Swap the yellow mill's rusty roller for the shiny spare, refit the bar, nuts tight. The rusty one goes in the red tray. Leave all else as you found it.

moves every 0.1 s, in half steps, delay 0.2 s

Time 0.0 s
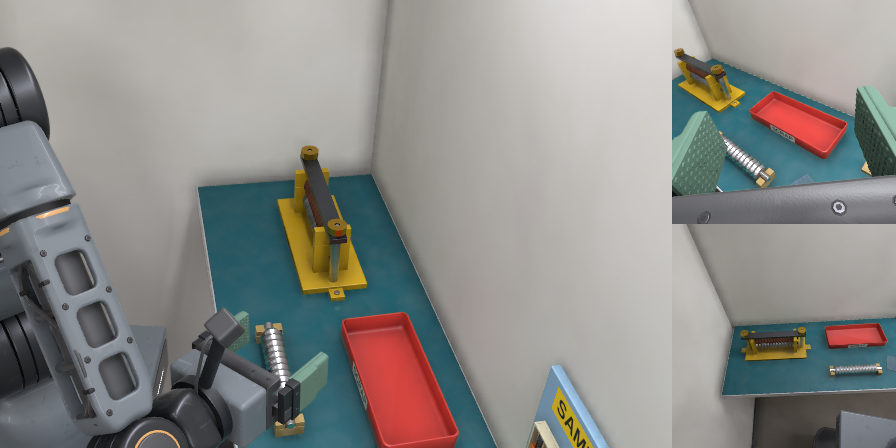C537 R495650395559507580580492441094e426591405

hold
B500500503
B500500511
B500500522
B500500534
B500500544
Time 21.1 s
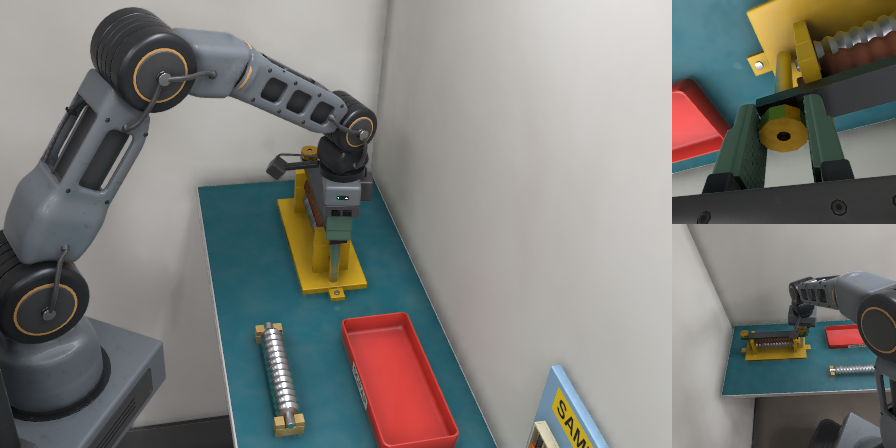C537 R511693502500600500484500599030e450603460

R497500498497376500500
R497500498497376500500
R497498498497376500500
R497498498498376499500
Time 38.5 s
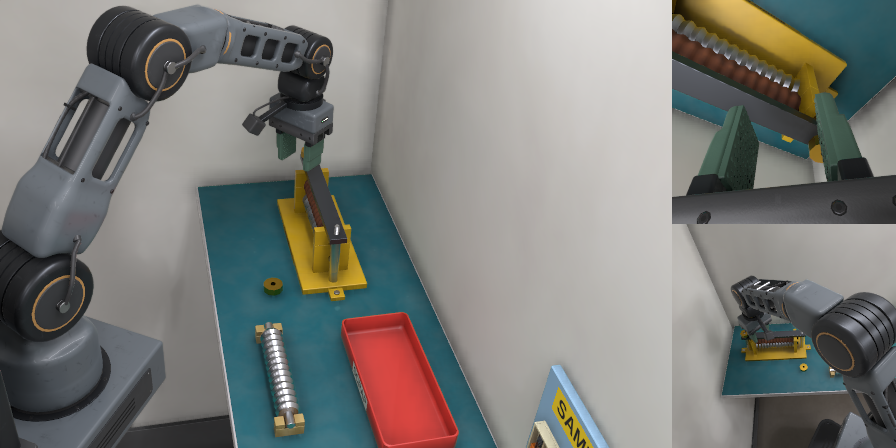C537 R495685542500600500418500557043e446609475

R510504551500486500500
R505502524503494500500
hold
hold
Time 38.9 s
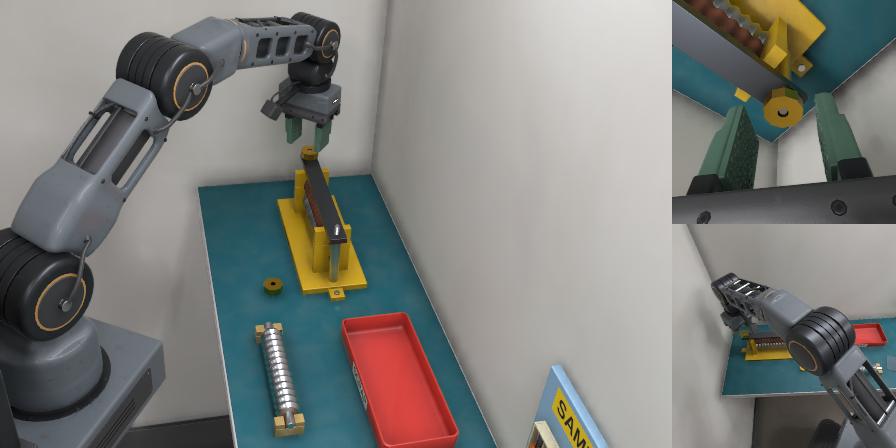C537 R498686556500600499410500545043e451622487

R500500500500500500500
hold
hold
R503504500500514500500
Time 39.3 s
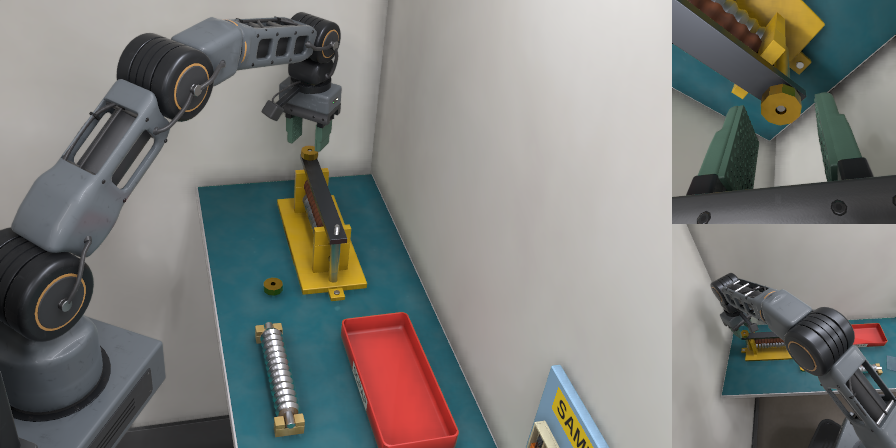C537 R498686556500600500410500544043e451623487

R504510501500528500500
R506522502500536500500
R504532501500536500500
R503532500500524500500
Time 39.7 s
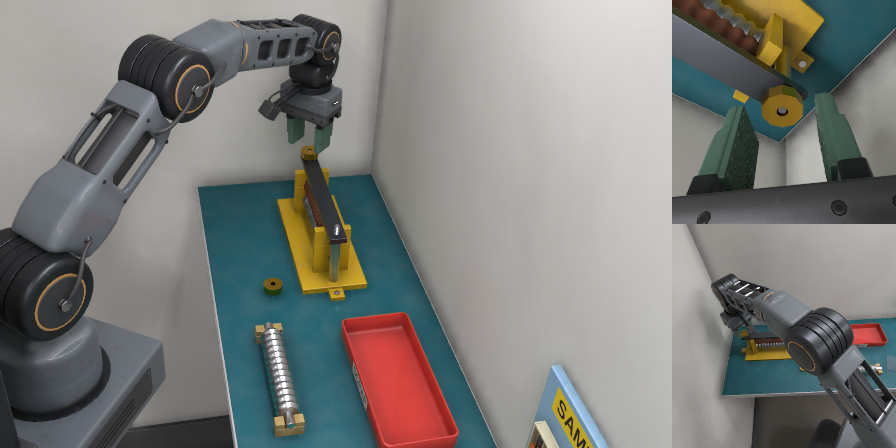C537 R498687556500600500417500555043e451623488

R500526500
R500514500
hold
R500500500
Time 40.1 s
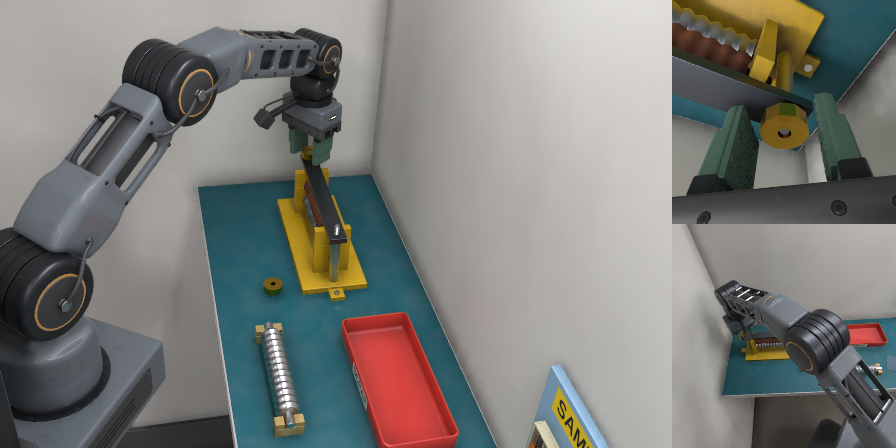C537 R499693556500600500425500567043e452625489

R500500500500500500475
hold
hold
hold
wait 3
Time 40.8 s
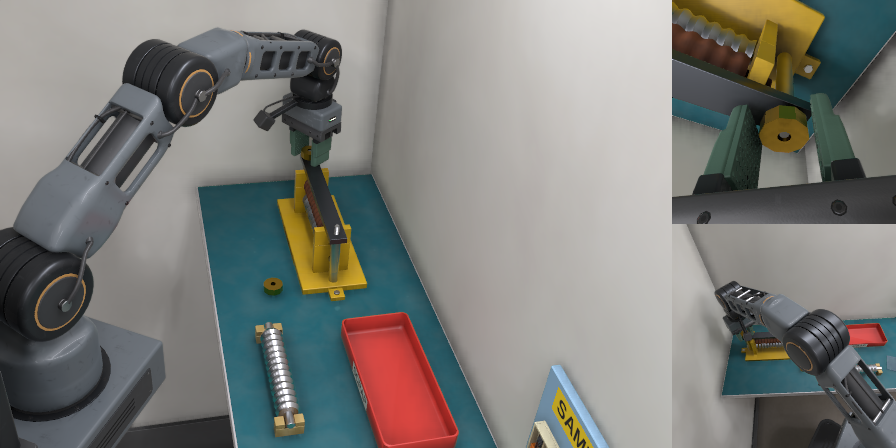C537 R499694557500600500425500567034e452626489

hold
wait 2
R500500500500452500500
R500500500500402500500
R500500500500380500500
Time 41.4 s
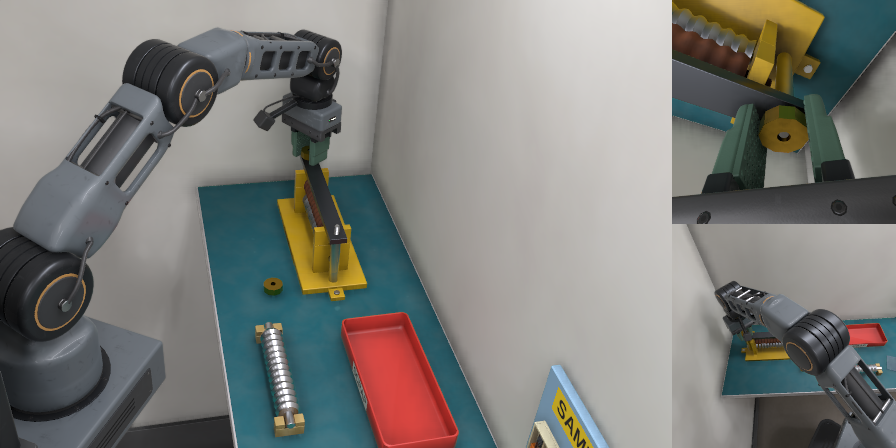C537 R499694557500600500424500565030e452626489

R500500500500380500500
R500500500500378500500
R500500500498378499500
R500500500498380499500
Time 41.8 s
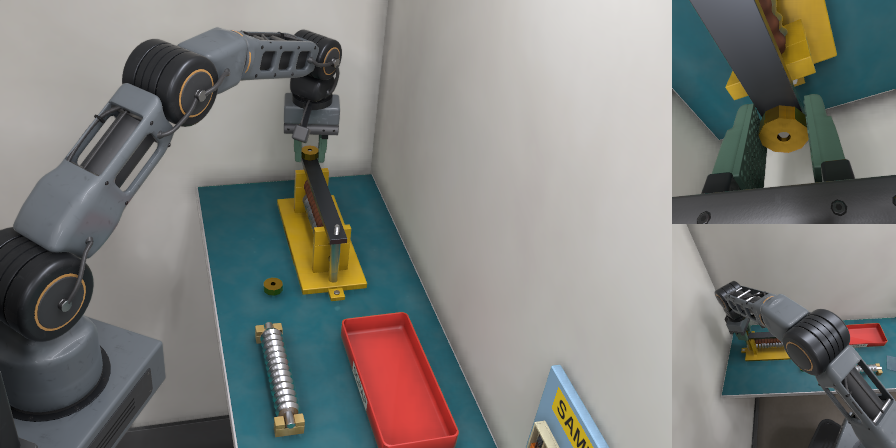C537 R499694557500600500401500486030e452625489

R500500500498380499500
R500500500500378500500
R500500500500378500500
R500500500498380499500
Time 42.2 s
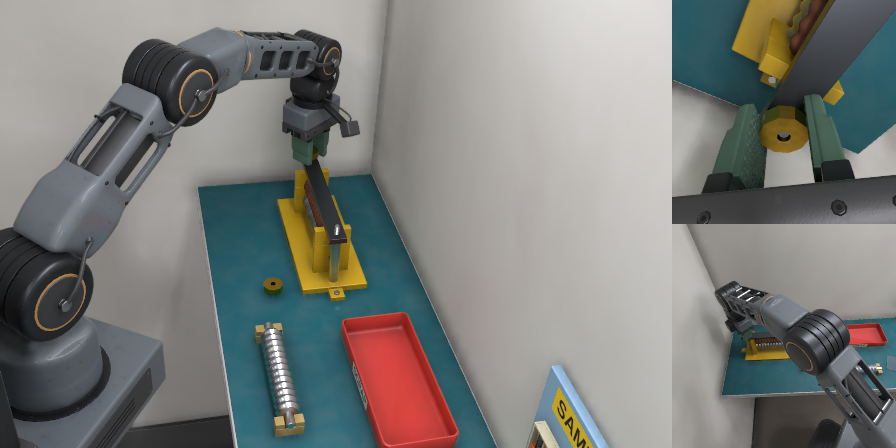C537 R499693557500600500448500415030e452625489

R500500500498380499512
R500500500498380499500
R500500500498388499500
R500500500498428499500
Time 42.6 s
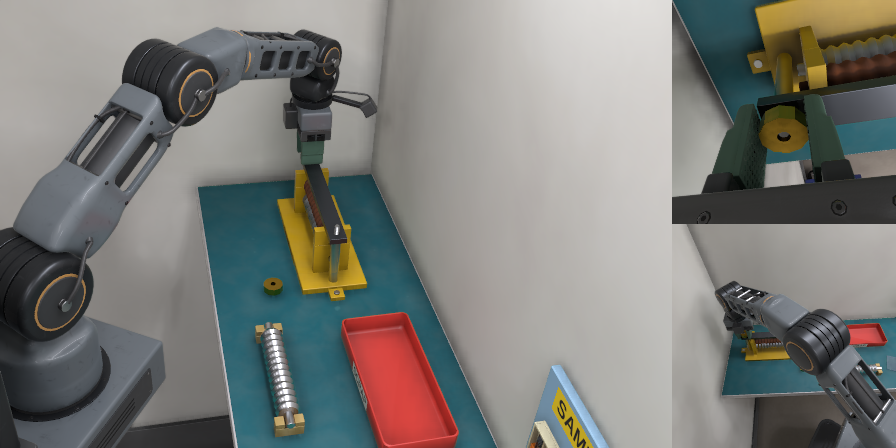C537 R499693557500600500531500405030e452625489

R500500500498472499500
hold
hold
hold
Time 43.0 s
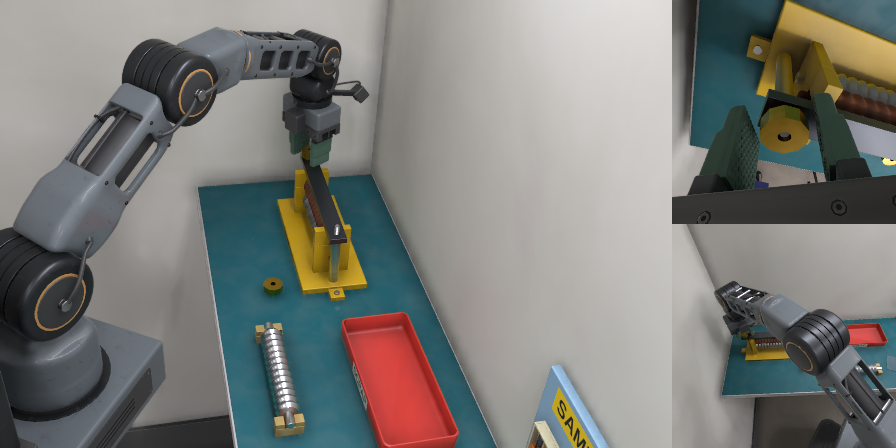C537 R499693557500600500568500427042e452625489

hold
R500498500500548500500
R501498498502596501500
R501500498502618501500
R500500500500620500500
R499500502500622500500
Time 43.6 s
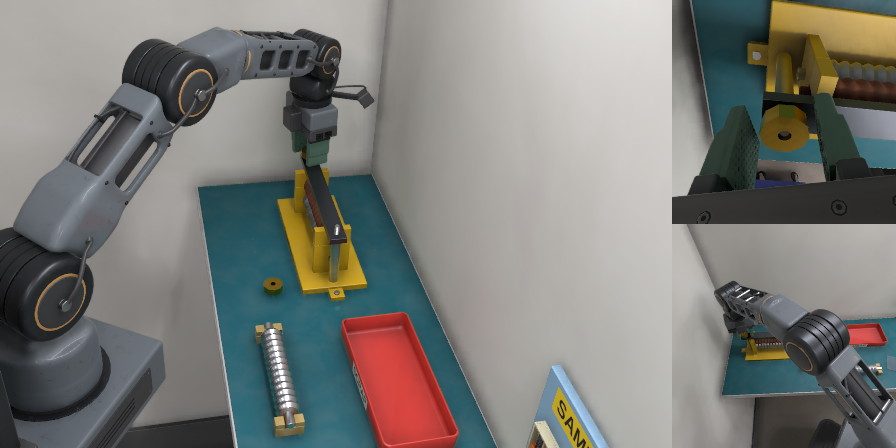C537 R499693557500600500541500409042e452625489

R500500500500620500500
R501500498500620500500
R500500500500620500500
R499500502500620500500
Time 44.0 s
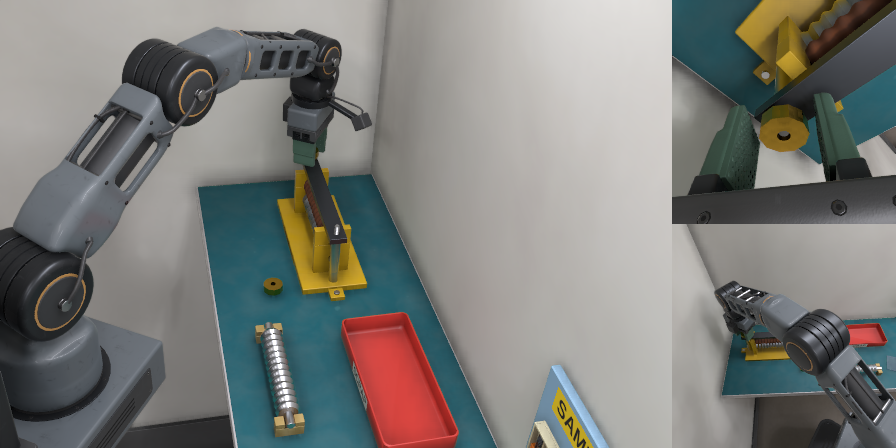C537 R499693556500600500457500410042e452625489

R500500500500620500500
R500500500500620500500
R500500500500620500500
R500500500500620500500
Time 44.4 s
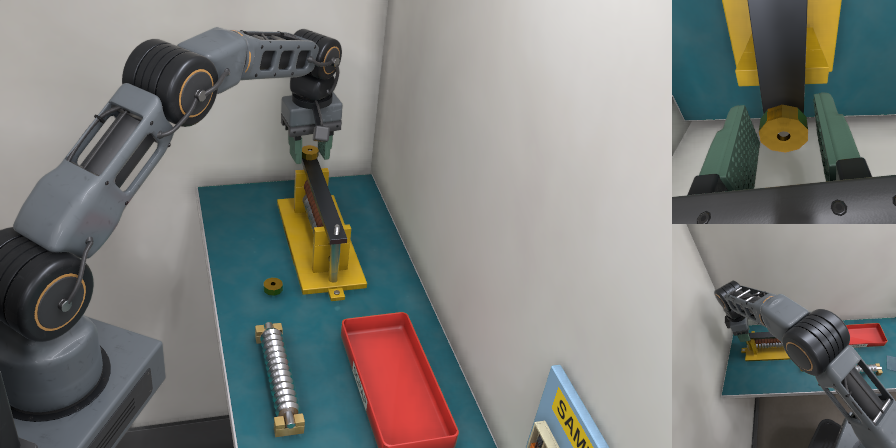C537 R499693557500600500403500474042e452626489

R500500500500620500500
R500500500500620500500
R500498500501620498500
R500498500501620498500
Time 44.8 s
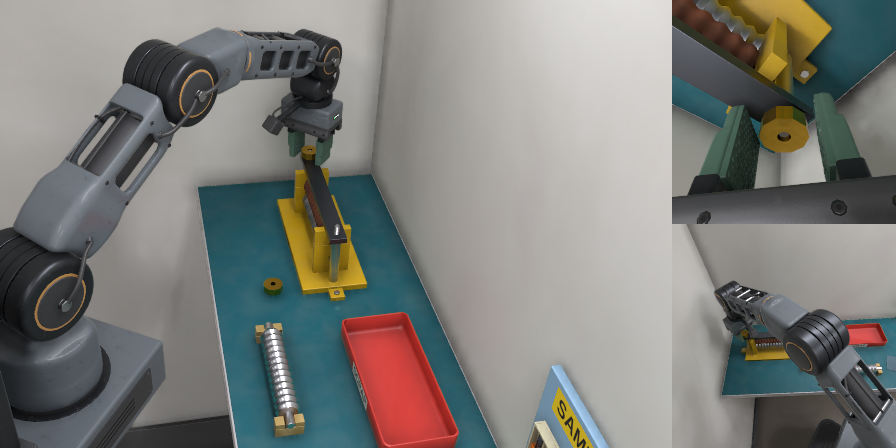C537 R499693556500600500418500557042e452626489

R500500500502620501481
R500502500502620501500
R500500500500612500500
R500498500500572500500
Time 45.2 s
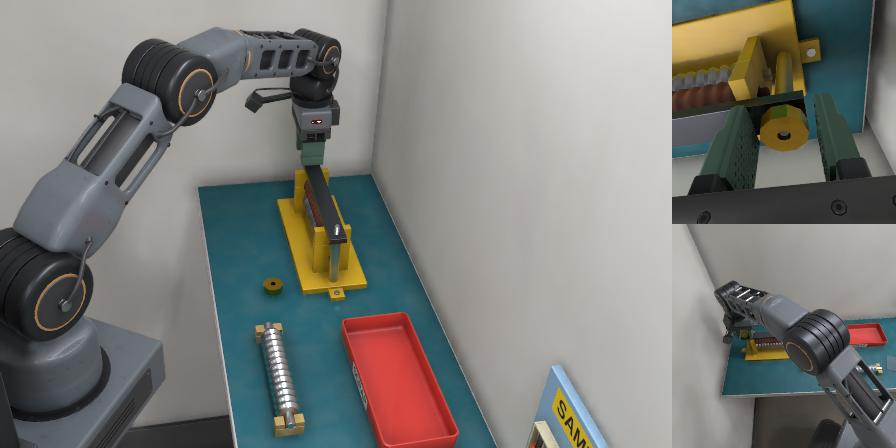C537 R499693557500600500490500599042e452625489

R500500500500522500500
R501500498500458500500
R500500500500408500500
R500500500500382500500
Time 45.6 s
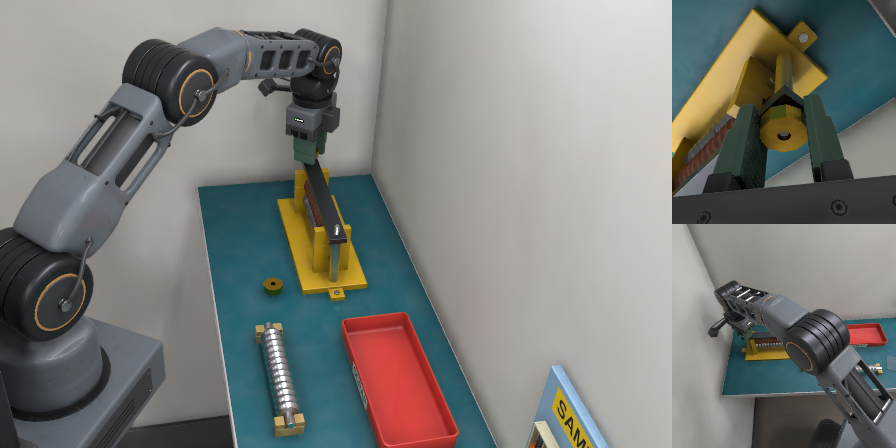C537 R499693557500600500541500591029e452625489

R500500500500378500490
R500500500500380500500
R500500500500382500500
R500500500500380500500
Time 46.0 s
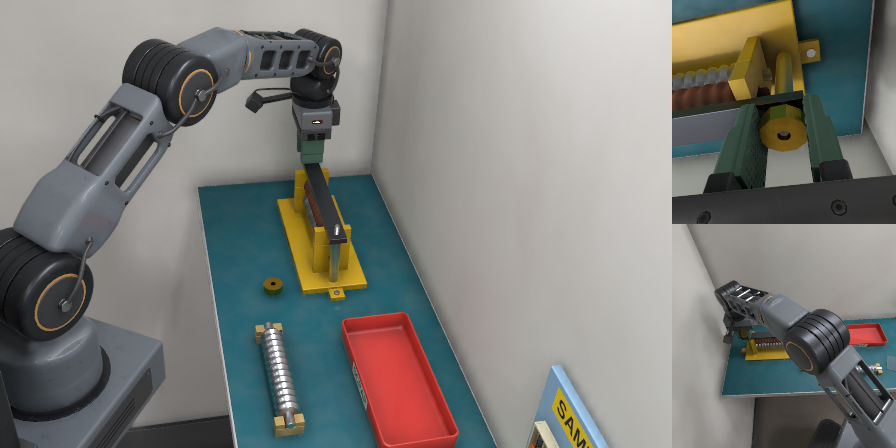C537 R499693557500600500468500595029e452625489

R500500500500380500500
R500500500500380500500
R500500500500380500500
R500500500500380500500
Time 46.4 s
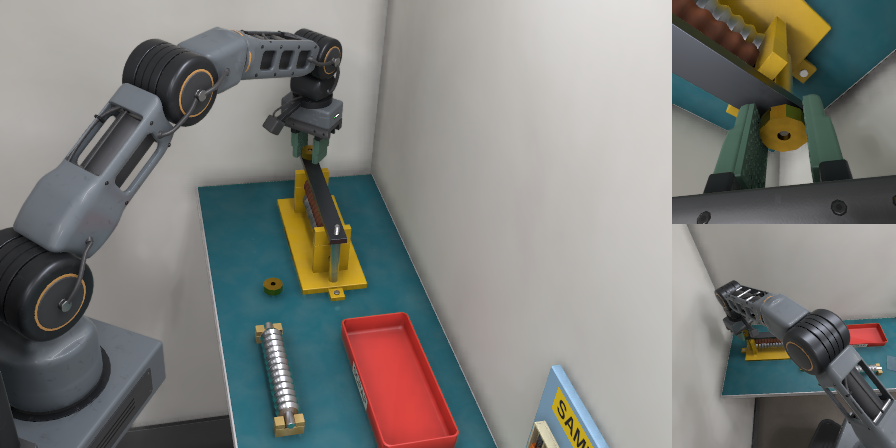C537 R499693557500600500407500538029e452625489

R500500500500380500500
R500500500500380500500
R500500500500380500500
R500500500500380500500
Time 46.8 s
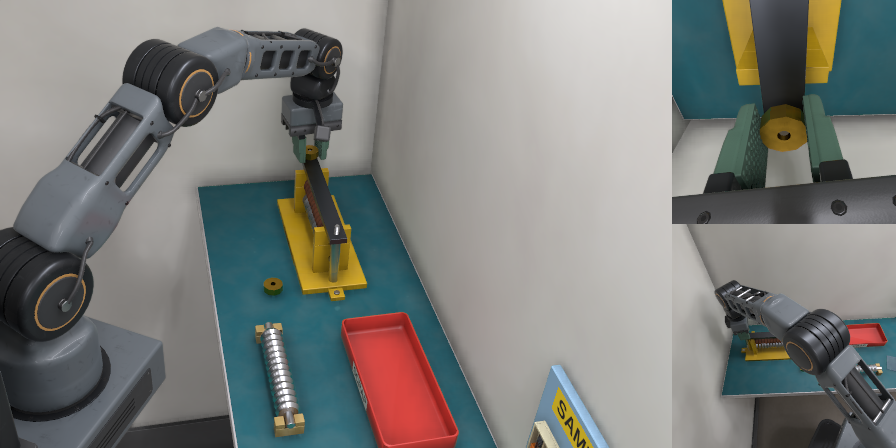C537 R499693557500600500412500453029e452625489

R500500500500380500500
R500500500500380500500
R500500500500380500513
R500500500500380500500
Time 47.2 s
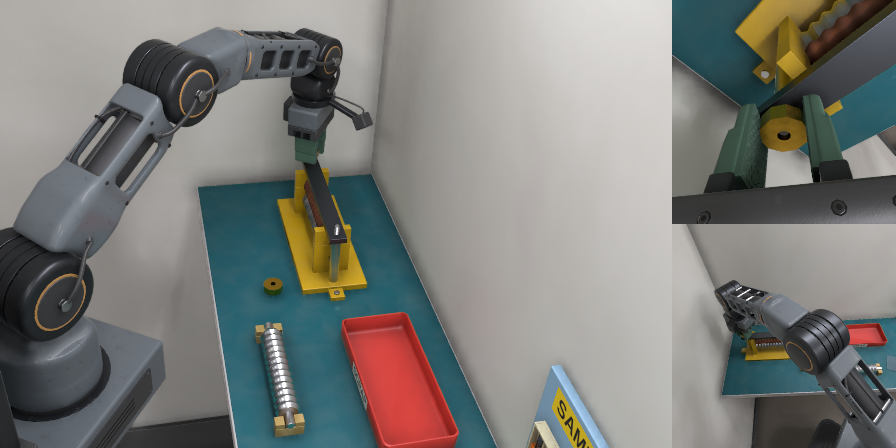C537 R499693557500600500478500402029e452626489

R500500500500388500500
R500500500500428500500
R500500500500472500500
hold
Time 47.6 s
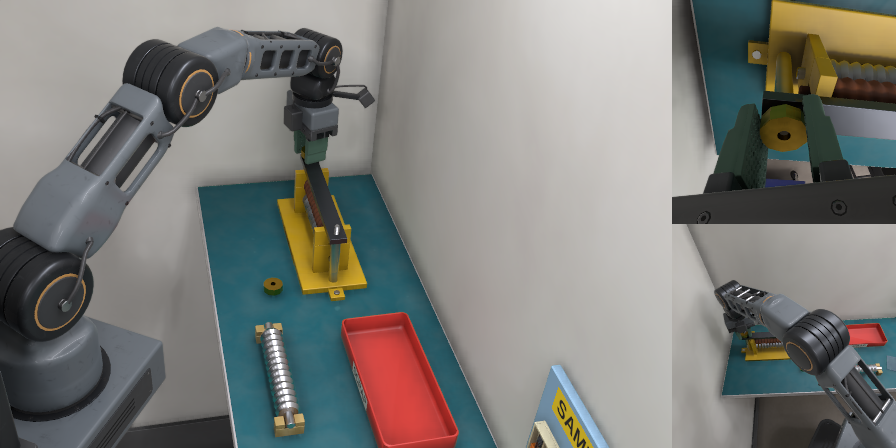C537 R499693557500600500559500419029e452626489

hold
hold
hold
R500500500501548498500
R500502500501596498500
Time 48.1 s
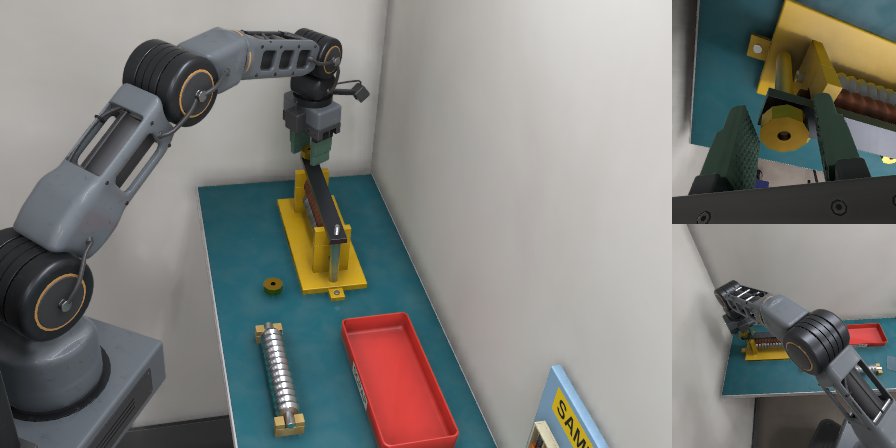C537 R499693557500600500568500427042e452626489

R498500499500620500500
R500500500500620500500
R500500500500620500500
R500502500500618500500
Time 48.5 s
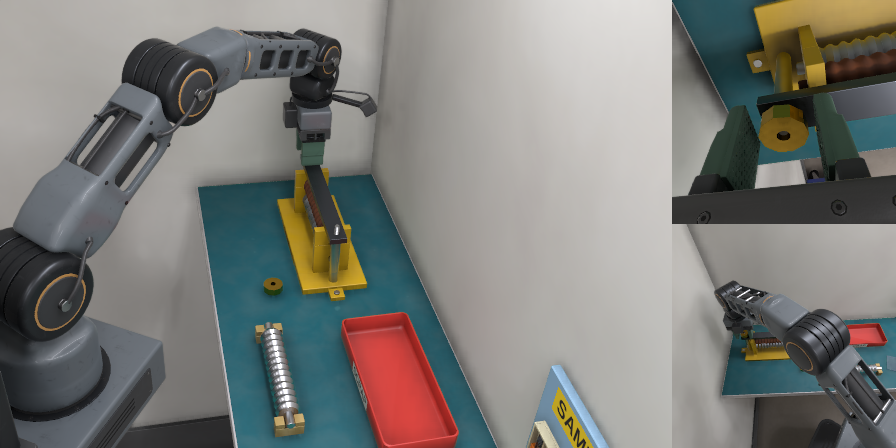C537 R499693556500600500509500400042e452625489

R501500498500620500500
R501500498500620500500
R500500500502620501500
R500500500500620500500
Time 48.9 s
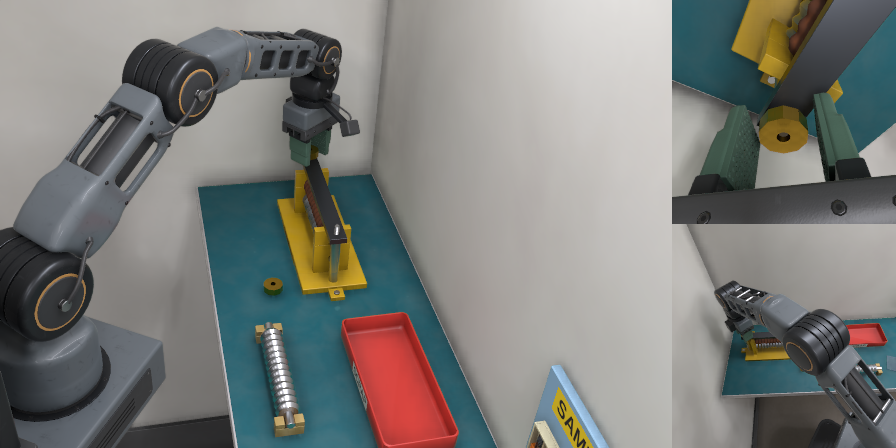C537 R499693556500600500430500429042e452625489

R500500500500620500500
R500500500500620500500
R500500500501620498500
R500500500500618500500
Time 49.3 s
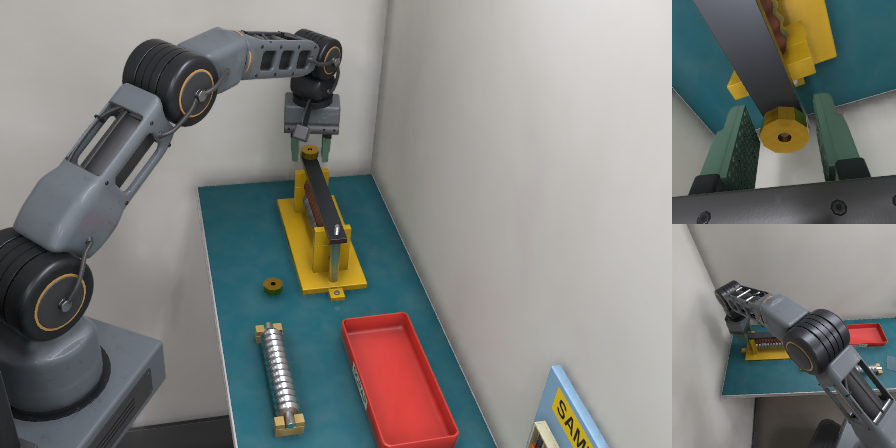C537 R499693556500600500400500507042e452625489

R499500502500620500500
R500500500500620500500
R500500500500620500500
R500498500502620501481
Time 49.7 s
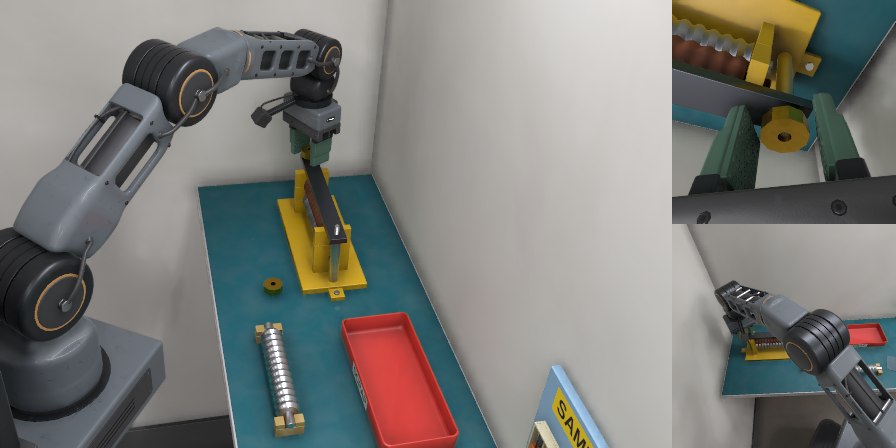C537 R499693557500600500441500580042e452625489

R500500500501620498500
R500500500501612498500
R500500500500570500500
R500500500500520500500
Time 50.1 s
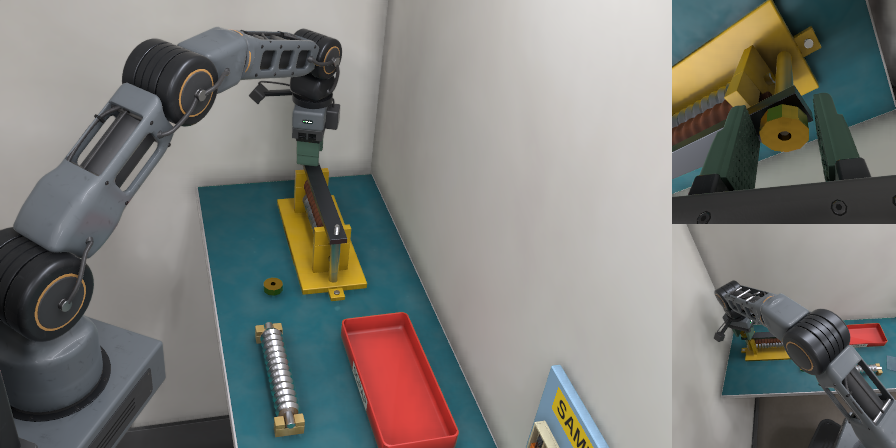C537 R499693556501600500522500597039e452625489

R501500498500456500500
R501500498500408500500
R501500498500384500500
R501500498500380500490
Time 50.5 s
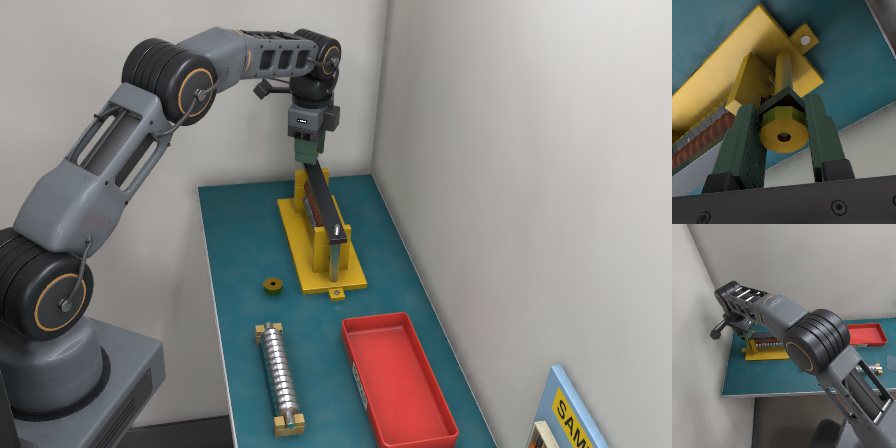C537 R499693557500600500521500598030e452625489

R500500500498380499500
R500500500498380499500
R500500500498380499500
R500500500498380499500
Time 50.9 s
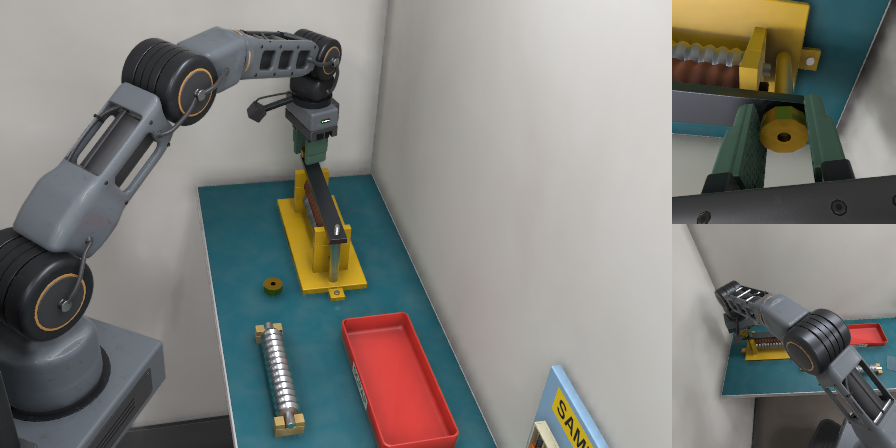C537 R499693556500600501440500580030e452625488

R500500500498380499500
R500500500498380499500
R500500500498380499500
R500500500498380499500
